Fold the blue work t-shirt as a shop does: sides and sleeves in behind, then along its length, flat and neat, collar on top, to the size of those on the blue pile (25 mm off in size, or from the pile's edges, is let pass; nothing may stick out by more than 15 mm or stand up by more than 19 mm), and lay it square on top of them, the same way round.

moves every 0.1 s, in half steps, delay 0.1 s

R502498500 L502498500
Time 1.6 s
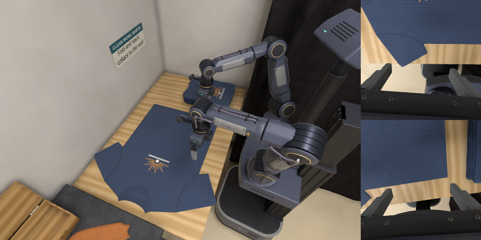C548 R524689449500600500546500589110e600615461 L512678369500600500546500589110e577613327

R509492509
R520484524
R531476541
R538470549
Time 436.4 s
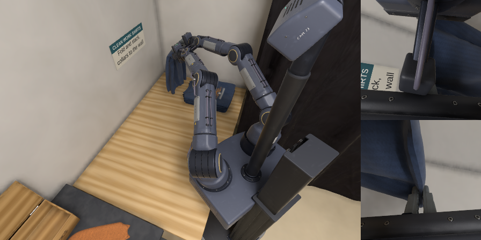C548 R491658574445535575462409515007e565623464 L479658545459531585538591485007e519627418

R515502491498500498500 L513504489
R517504489498500496500 L515506487498500496500
R521506488498500494500 L521506486498500496500
R525508486498500494500 L525506486498500494500
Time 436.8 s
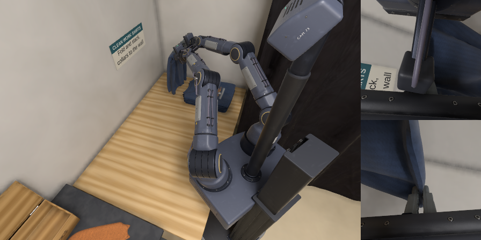C548 R494659574445537575460410516007e567620464 L482659544459532585539591484007e521626417

R531506484498500494500 L529506484496500494500
R533506483496500494500 L533506483497500492500
R536502481497500492500e509476487 L538504479497500492500
R538502479497500490500e509474485 L538504479497500492500
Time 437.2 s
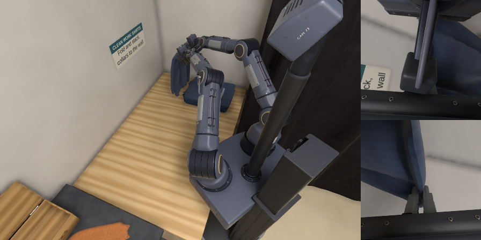C548 R501661571447541574456412518007e571616462 L489661541461537585545588482007e525623415

R540502477497500490500e515476485 L542502477497502490500
R544504477497500490500 L542504477499502490500
R546504478495500490500 L546504478499502490500
R546504478495500490500 L546506478497500490500
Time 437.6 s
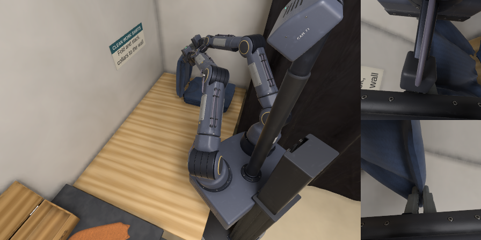C548 R508662567450546573450415519007e575610459 L496662538465540584550585480007e529619412

R544508477495500490500 L544508477495500488500
R542510477497500490500 L542510477497502488500
R542512479497500490500 L540514477497502490500
R542514479497500490500 L542514479497500490500
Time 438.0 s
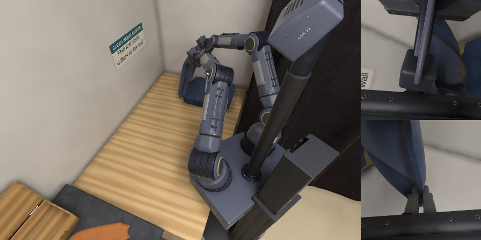C548 R519664563454553572444420522007e579605456 L507664533469546583557579478007e532616409

R540516481497500490500 L540514481497500490500
R536516481497500490500 L536516481497500492500
R533516483497500492500 L534516481497500492500
R532514482496500494500 L532516482497500492500
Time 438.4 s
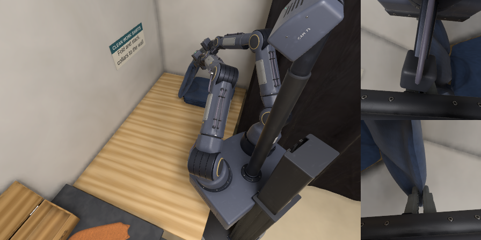C548 R526668560458557570439425524007e583602454 L514667530472549583561575476007e536614407

R529514484496500494500 L529514484499502492500
R523514486496500494500 L523514486498502494500
R519512487498500494500 L519512487498500494500
R519510489498500494500 L519510489
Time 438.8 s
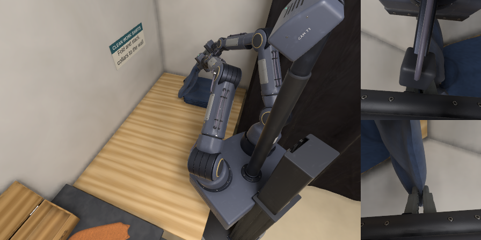C548 R533671557460561569435429526007e586601453 L521671528476552582565571474007e538614406

R515506491 L515508489498500496500
R511504493498500498500 L511506491
R504502494
hold
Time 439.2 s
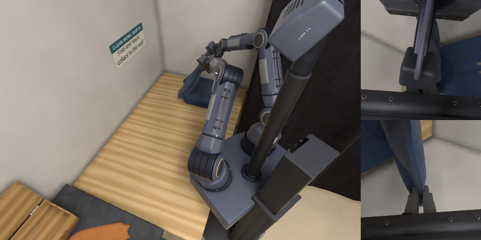C548 R535673556462562568433430526007e587600452 L523673526477553581567570473007e540614405

R500498496
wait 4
R500498496 L500498496
R504502494500500498500 L504502494500500498500
R511506493500500496500 L511506491498500496500
R517510489498500494500 L519512489498500494500
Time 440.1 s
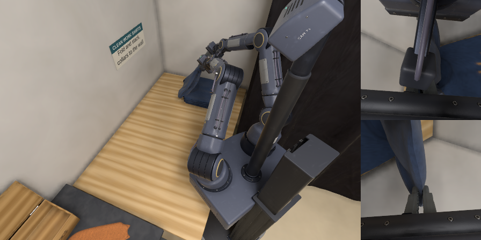C548 R536674556462563568433431527007e587600452 L524674526477554581567569473007e540614405

R523514488498500494500 L523514488498500494500
R527518484497500492500 L527520484497500492500
R533524483497502490500 L534524481497500490500
R536528481495500488500 L536530481495500488500
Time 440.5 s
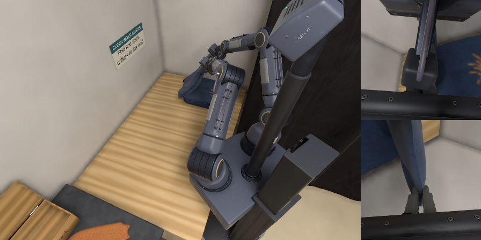C548 R541677554465565567430434528007e588599452 L529677524480556580570566472007e542614404

R540532479495500488500 L540534479495500486500
R542536479493500485500 L540536479495502486500
R542538479493500483500 L542538477495502484500
R540542479493500483500 L542540479493500483500
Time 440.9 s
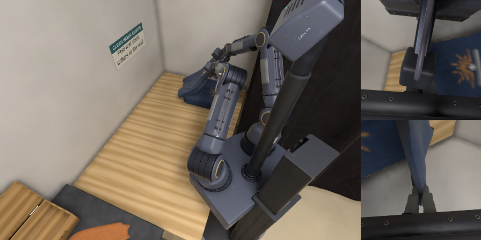C548 R549684551472571565424442530007e588599451 L537684521485560579576558470007e544614404

R542542479493500483500 L544544479493500483500
R542544477493500483500 L542544479493502481500
R540540479493500483500 L540542479495502482500
R534542481493500481500 L534540481495500484500
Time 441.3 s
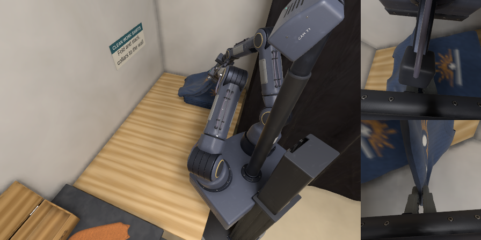C548 R558694547480577561418453532007e587600452 L546694517493565576582547467007e544616405

R533542483493502481500 L534542481493500483500
R531538484495502484500 L529540484493500483500
R527534486495500486500e473514510 L525536486495500484500
R523530488495500488500e475514510 L523530488497502486500
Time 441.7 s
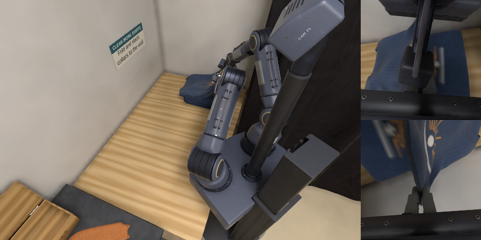C548 R565703544490581558413465535007e582602453 L553703514501568573587535466007e544618407

R517526489495500490500e479514508 L519526487497502488500
R513520491497500492500e483512507 L513520491497500492500
R511514493498500494500e488510505 L511514493498500494500
L506506494
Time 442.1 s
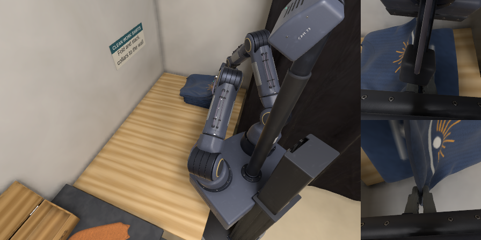C548 R569709542496584555411473535007e578604454 L557709512507570572589527464006e542620409

hold
hold
hold
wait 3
R500498498
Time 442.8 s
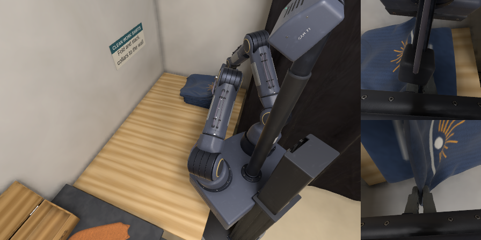C548 R569710542497584555410474536007e577605454 L558710512508569572590526464006e542620409

hold
hold
R498498498
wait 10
R502500496500500498500 L502500496
R506504494 L504504494498500498500
R511508493498500498500 L509508493498500496500
R513512491498500496500 L513512493498500496500
